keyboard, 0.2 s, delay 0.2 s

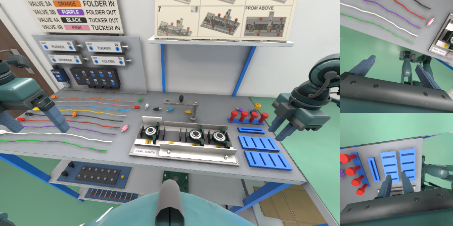R 353 310 254, 0 100 -1, 0 -1 -100, 26. L -325 223 202, 0 100 0, 100 0 0, 110. Base. Head 0 41. Camera 411, 0 66 75, 100 0 0

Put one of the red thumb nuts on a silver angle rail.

R> a14 f7 w40 q6 z6
